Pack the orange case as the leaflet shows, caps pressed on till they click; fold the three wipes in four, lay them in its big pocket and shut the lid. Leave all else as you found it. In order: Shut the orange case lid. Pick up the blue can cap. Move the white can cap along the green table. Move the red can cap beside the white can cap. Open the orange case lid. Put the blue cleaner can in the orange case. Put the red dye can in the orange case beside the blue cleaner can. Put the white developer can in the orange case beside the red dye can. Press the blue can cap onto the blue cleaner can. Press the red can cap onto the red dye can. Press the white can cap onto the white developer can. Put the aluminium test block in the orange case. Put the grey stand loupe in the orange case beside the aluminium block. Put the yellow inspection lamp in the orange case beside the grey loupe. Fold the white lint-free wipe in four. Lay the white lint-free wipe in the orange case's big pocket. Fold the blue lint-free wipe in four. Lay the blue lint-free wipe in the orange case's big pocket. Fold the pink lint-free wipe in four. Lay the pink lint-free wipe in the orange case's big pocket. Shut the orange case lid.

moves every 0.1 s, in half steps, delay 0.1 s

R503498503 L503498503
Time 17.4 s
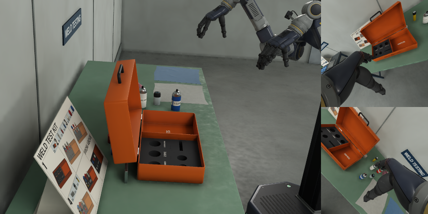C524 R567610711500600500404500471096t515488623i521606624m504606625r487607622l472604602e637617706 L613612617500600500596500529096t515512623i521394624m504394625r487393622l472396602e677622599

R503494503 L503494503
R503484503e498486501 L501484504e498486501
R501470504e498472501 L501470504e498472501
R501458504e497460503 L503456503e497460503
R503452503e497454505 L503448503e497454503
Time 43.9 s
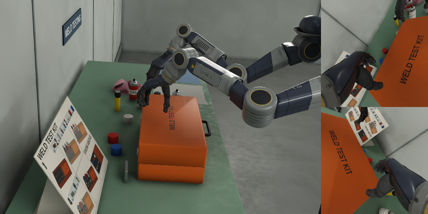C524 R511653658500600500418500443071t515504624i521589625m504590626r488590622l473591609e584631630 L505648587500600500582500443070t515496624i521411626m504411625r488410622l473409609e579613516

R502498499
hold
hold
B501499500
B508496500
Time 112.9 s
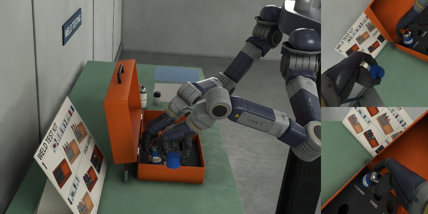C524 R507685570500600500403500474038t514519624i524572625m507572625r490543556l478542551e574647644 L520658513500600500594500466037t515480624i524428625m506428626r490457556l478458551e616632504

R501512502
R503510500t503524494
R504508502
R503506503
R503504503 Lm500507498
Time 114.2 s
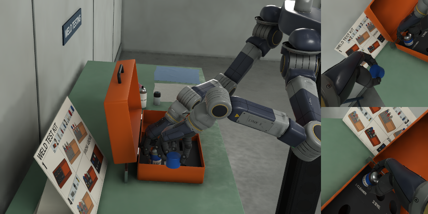C524 R507689570500600500403500474042t514517624i524574625m507574625r490543556l478542551e574648644 L520657513500600500594500466037t515480624i524428625m506428625r490457556l478458551e616632504

Rt500493500i500509500m500510500r500497503l501498505
Rm500507500r500498506l500499504
Rr500499504l501498504
Rl500499504
Rt501500500r500500502l501499504
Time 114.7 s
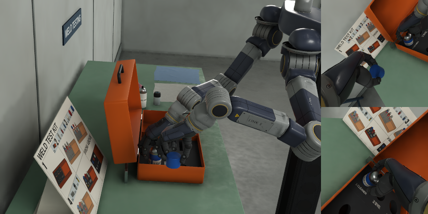C524 R507689570500600500403500474060t514509624i524584625m507584625r490541561l478540555e574648644 L520657513500600500594500466037t515480624i524428625m506428625r490457556l478458551e616632504

Rr500500502
Rr500500502
Rr500500502l500500501
Rr500500502
R501486502t500497500i500503500m499504500r500500502
R501464502
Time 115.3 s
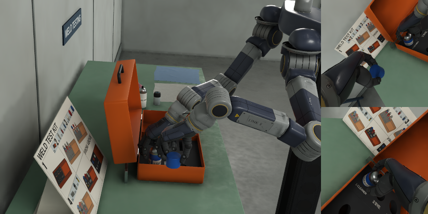C524 R507689570500600500403500474060t515509624i524584625m507584625r490541565l478539559e574648644 L520657513500600500594500466037t515480624i524428625m506428625r490457556l478458551e616632504

R501436504
R502412506m500501500
R504410523500502500500
R506428555
R507454580500504500500e495520544
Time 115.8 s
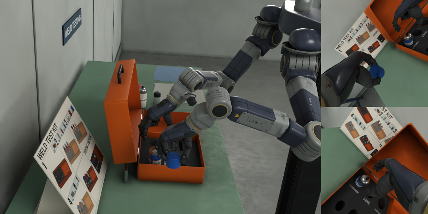C524 R507670573500600500403499475066t515506624i524587625m506588625r490541566l478539559e572645644 L520657513500600500594500466037t515480624i524428625m506428625r490457556l478458551e616632504

R508478597502506499500
R509492604502508499500
R509498604500508500500
R508498603502506499500
R508498603502506499500
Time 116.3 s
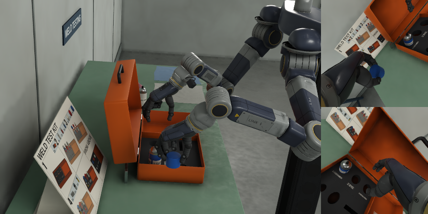C524 R509665600499600499402499481066t515506624i524587625m506588625r490541566l478539559e574654658 L520657513500600500594500466037t515480624i524428625m506428625r490457556l478458551e616632504

R509498604502506499500
R509498604500506500500
R508496603500508500500 Lt502486497m500507497
R509496602502508499500
R508496603502506499500
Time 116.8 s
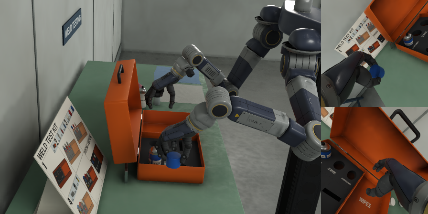C524 R511664628500600499401500487066t515506624i524587625m506588625r490541566l478539559e583661670 L520657513500600500594500466037t515480624i524428625m506428625r490457556l478458551e616632504

R505498603500506500500
R500498604500508500500
R495498603502508499500
R491498601502508499500
R488498601500508500500
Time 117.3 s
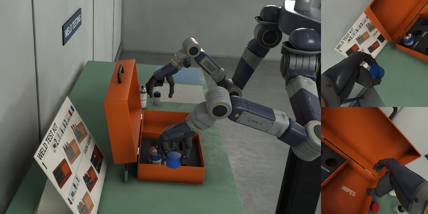C524 R510664655500600500400500494066t515506624i524587625m506588625r490541566l478539559e589665678 L520657513500600500594500466037t515480624i524428625m506429625r490457556l478458551e616632504

R488498601500508500500
R486500602500508500500
R486500602501508502500
R485500601501508502500e492492530
R487498600500508500500
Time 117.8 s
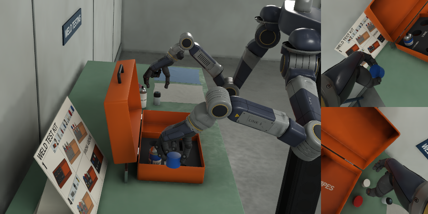C524 R506664683500600500400500501066t515506624i524587625m506588625r490541566l478539559e589664683 L520657513500600500594500466037t515480624i524428625m506429625r490457556l478458551e616632504

R488498601500508500500
R485500601500508500500 Lt500486498m500506499
R477500600501508502500
R467502595501508502500
R458504590500506500500
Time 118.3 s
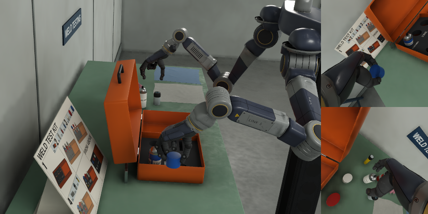C524 R500664710500600500400500508066t515506624i524587625m506588625r490541566l478539559e585661692 L520657513500600500594500466037t515480624i524428625m506428625r490457556l478458551e616632504

R448504585500506500500
R441504583501508502500
R440506581501508502500
R442508580501506502500
R449518571501506502500
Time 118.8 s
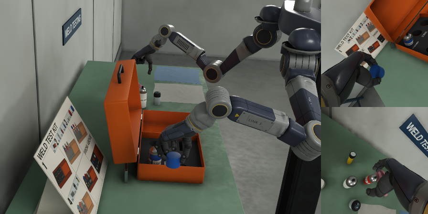C524 R485666733501600499401501514066t515506624i524587625m506588625r490541566l478539559e574650701 L520657513500600500594500466037t515480624i524428625m506428625r490457556l478458551e616632504

R464536551
R479544528
R492542509503502503500
R500528500
R503514497
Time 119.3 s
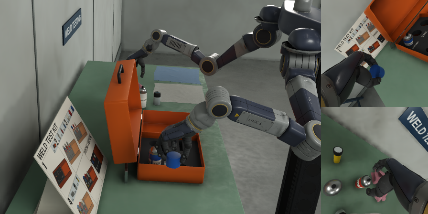C524 R477675743500600500401500517066t515506624i524587625m506588625r490541566l478539559e569643706 L520657513500600500594500466037t515480624i524428625m506428625r490457556l478458551e616632504

hold
hold
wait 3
R503498497
hold
hold
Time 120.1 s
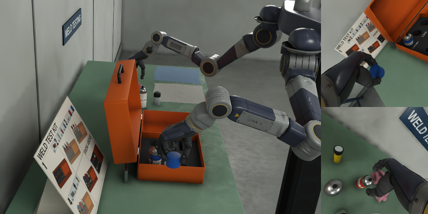C524 R478676742500600500401500517066t515506624i524587625m506588625r490541566l478539559e570644705 L520657513500600500594500466037t515480624i524428625m506428625r490457556l478458551e616632504

hold
R501508502t500503500i500498500m500499500
R503516500t500509500i500495500m500496499r500500499l500500499
R503526500t500503500i500498500m500498500r500499500l501500500
R503532500t500510500i500495500m500494500r500500499l501500499
R503534500t500497500i500501500m500499500r500500501l500500501
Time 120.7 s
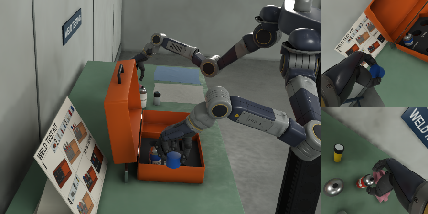C524 R477680742500600500401500517057t515512624i524583625m506585625r490540565l479539559e570645705 L520657513500600500594500466037t515480624i524428625m506428625r490457556l478458551e616632504

R503532500
R503530500m500502500l500500501
R503526500
R503520500
R503512500
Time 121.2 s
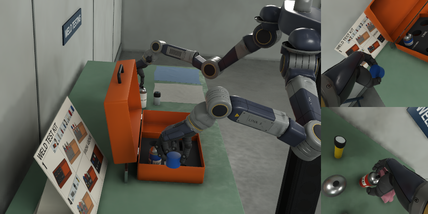C524 R478688742500600500401500517060t515509624i524584625m506584625r490540566l479539560e572646704 L520657513500600500594500466037t515480624i524428625m506428625r490457556l478458551e616632504

R503506500
hold
hold
hold
Rt500506500i500495500m500495500
hold
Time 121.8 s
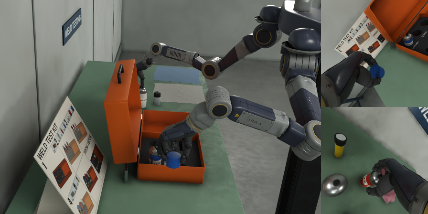C524 R478690742500600500401500517060t515509624i524584625m506584625r490540566l479539560e572647704 L520657513500600500594500466037t515480624i524428625m506428625r490457556l478458551e616632504

Ri500495500m500495500
Rt500504500i500495500m500495500
Rt500504500i500495500m500495500
Ri500495500m500495500
Rt500504500i500495500m500495500
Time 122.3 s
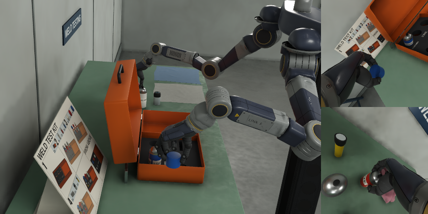C524 R478690742500600500401500517044t515517624i524576625m506576625r490540566l479539560e572647704 L520657513500600500594500466037t515480624i524428625m506428625r490457556l478458551e616632504

Rt500504500i500495500m500495500
Rt500499500i500498500m500501500
Rt500508499i499497500m500497499r500500499l500500499
Rt501517497i499493499m500493498r500500497l500500497
Rt502524494i499490497m500489496l501500497
Ri499489497r500500497
